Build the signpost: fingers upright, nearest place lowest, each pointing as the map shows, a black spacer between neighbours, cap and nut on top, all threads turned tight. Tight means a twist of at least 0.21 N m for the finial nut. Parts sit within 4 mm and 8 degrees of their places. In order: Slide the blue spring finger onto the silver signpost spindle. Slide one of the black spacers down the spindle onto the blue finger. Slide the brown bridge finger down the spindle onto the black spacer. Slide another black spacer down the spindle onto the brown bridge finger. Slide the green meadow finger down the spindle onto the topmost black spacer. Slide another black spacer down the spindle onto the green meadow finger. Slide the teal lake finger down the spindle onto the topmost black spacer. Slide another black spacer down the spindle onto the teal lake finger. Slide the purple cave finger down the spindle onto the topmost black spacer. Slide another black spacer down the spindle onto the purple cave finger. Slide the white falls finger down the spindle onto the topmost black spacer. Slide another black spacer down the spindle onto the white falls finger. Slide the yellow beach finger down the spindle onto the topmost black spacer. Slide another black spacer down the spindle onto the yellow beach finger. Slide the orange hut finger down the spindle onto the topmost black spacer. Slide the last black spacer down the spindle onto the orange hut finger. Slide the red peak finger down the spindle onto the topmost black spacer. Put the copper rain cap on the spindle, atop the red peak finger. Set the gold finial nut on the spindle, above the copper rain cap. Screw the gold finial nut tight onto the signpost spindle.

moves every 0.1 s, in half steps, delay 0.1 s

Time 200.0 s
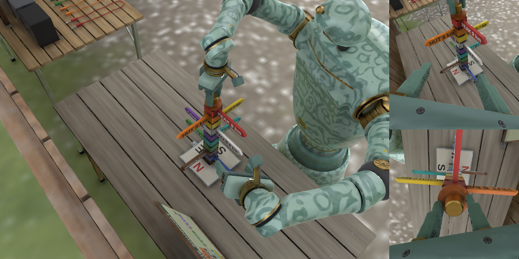C554 R510700420500600499455499411038e539654486 L521691355477552582594533505076e601672334

R502498500500432500500
R502498502500476500500
R502498502
hold
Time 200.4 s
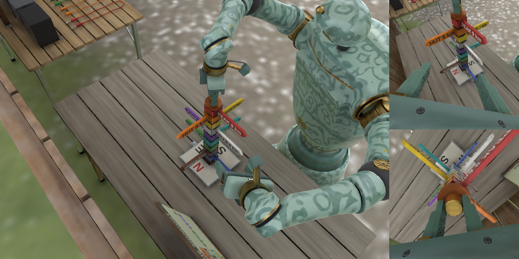C554 R510700420500600500506500400027e539654486 L521691355477552582594533506076e601672334

R502498502500502500500
hold
hold
R502498502500548500500
R502498502500598500500
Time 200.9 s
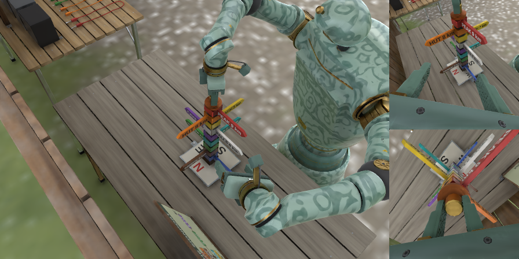C554 R510700420500600500506500400027e539654486 L521691355477552582594533506076e601672334

R504498501500614500500e506494499
R504498501500614500500
R502498502500614500500
R502498502500616500500
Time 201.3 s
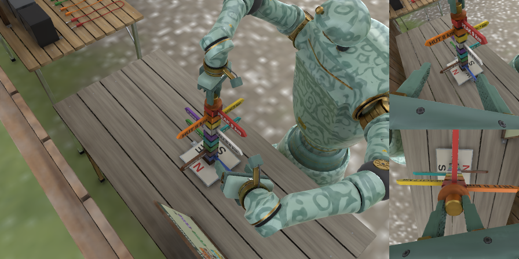C554 R510700420500600500433500426027e540654486 L520691356477553582594533505076e601672334

R502498502500616500500
R502498500500614500500
R502498500500614500500
R502498500500614500500
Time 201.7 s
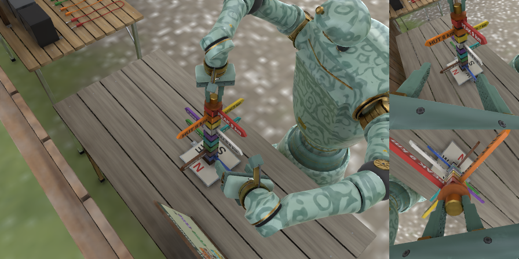C554 R510700420500600500400500504027e540653486 L521691356477553582594533505076e601672334

R500498500500616500500
R500498500500616500500
R500498500500614500500
R500498500500616500500e506494499
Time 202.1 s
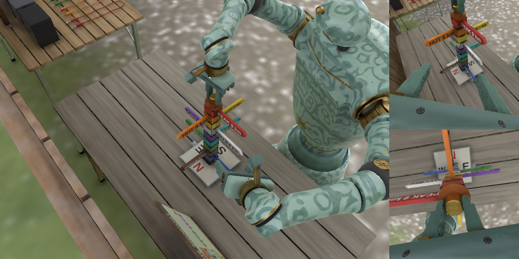C554 R511700420501600500438500579027e540653485 L521691356477553582594533505076e601672334

R500498500500614500500
R500498502500616500500
R500498502500616500500
R500498502500614500500
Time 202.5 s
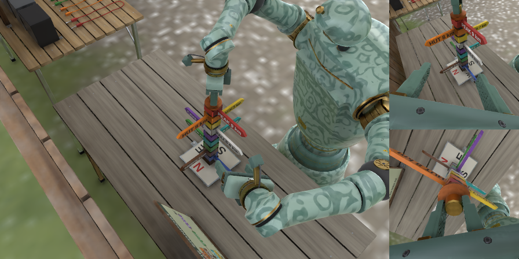C554 R511700420501600500521500598027e541652485 L521691355477552582594533506076e601672334

R500498502500614500500
R500498502500616500500
R500498502500616500500e508492499
R501498504500608500511
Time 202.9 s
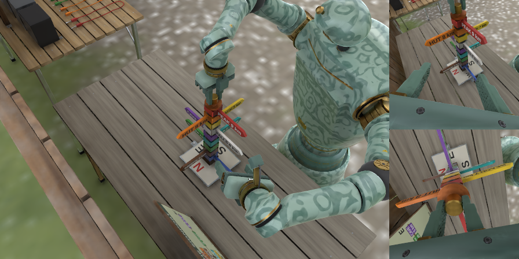C554 R510700420501600500588499547027e542652485 L521691355477552582594533506076e601672334

R501498504500566500500
R501498504500522500500
R502500502500504500500
R502500500
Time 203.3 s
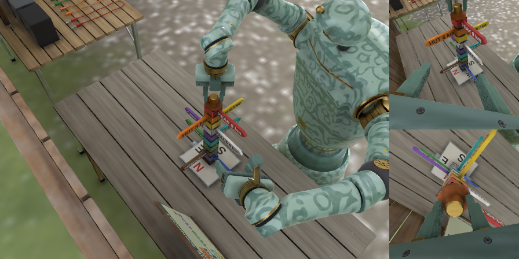C554 R510700420501600499600499497038e543650485 L521691356477553582594533505076e601672334

hold
hold
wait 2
R502498500500462502500
R502498500500426502500
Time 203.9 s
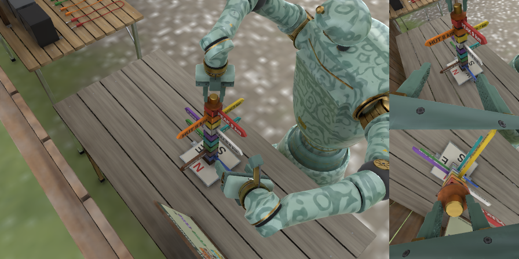C554 R510700420501600500600499497038e543650485 L521691356477553582594533505076e601672334

R500500500502414500500
R500500502502412500500
R502498500500412500500
R502498502500412500500
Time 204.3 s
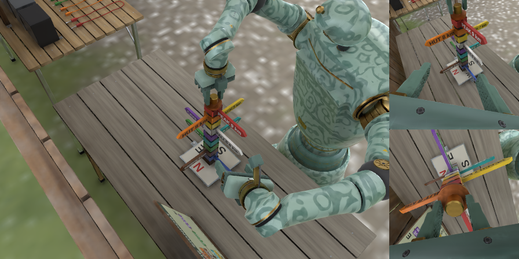C554 R510700420500600500584500555038e542651485 L521691355477553582594533506076e601672334

R500500502500412500500
R500500500500418500462
R502498500500450500500
R502498500500482500500
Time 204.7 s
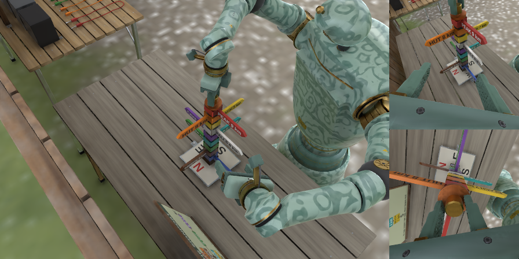C554 R510700420500600500533500594027e541652485 L521691356477553582594533505076e601672334

R502498500500498500500
hold
hold
R502498502500538500500
R502498502500576500500
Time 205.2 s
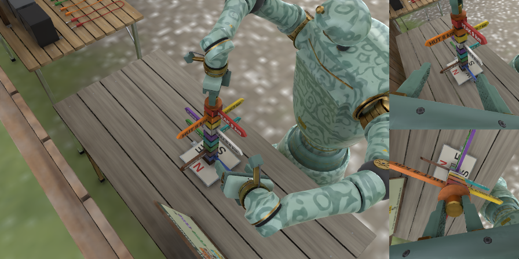C554 R510700420500600500526500597027e541652485 L521691356477553582594533505076e601672334

R502498500498580500500
R502498500498570500500
R502498500498558500500
R502498500500546500500
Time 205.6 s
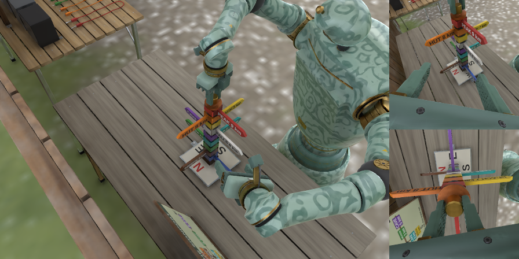C554 R510700420500600500572500569027e541652485 L521691356477553582594533505076e601672334

R500498502500528500500
R500498502
hold
hold
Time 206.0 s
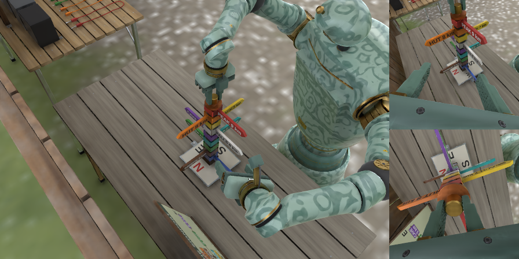C554 R510700420500600500585500553027e542652485 L521691355477552582594533506076e601672334

R500498502500502500523
R500494502
R502474502
R502454502500500500500
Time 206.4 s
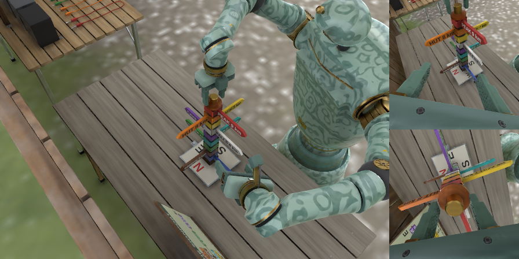C554 R510699420501600500585500552050e542652485 L521691356477553582594533505076e601672334

R505444503
R506444513
R516456538
R527472563e507462570
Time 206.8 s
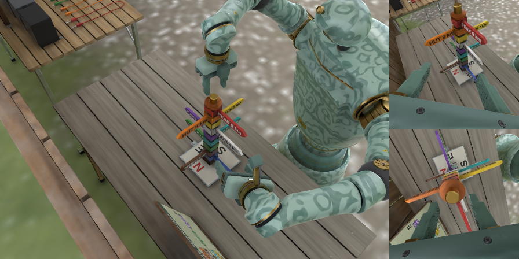C554 R511688422500600500585500552050e546648484 L521691355477552582594533505076e601672334

R534484582e507462594
R537492591e499476608
R540494597e492492613
R540496595e489508605
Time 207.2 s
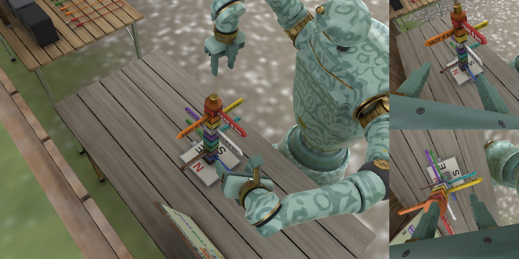C554 R519685440500600499585500552050e546641503 L521691355477552582594533505076e601672334

R533498576e493512580
R523500551e495512554
R512500524
hold
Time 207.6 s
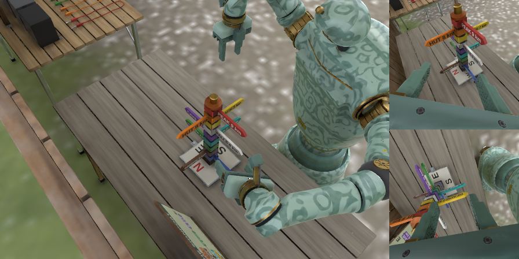C554 R524685454500600499585500552050e545643522 L521691356477553582594533505076e601672334

hold
hold
hold
hold
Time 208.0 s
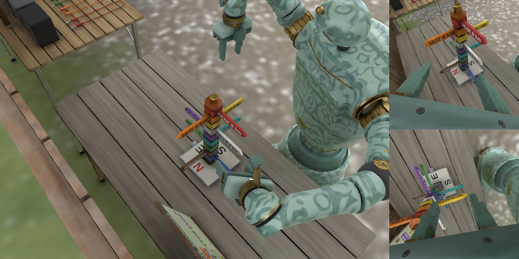C554 R525685455501600499585500552050e545643523 L521691355477553582594533505076e601672334

hold
hold
hold
hold
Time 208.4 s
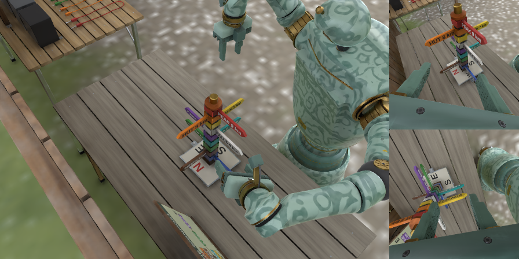C554 R525685455501600499585500552050e545643523 L521691356477553582594533505076e601672334

hold
hold
hold
hold
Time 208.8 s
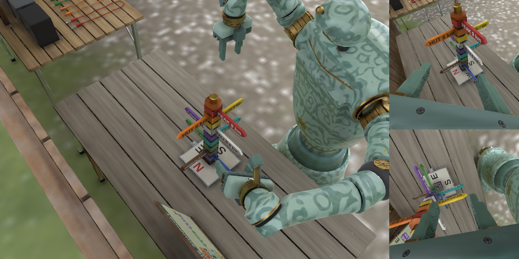C554 R525685455501600499585500552050e545643523 L521691356477553582594533505076e601672334

done
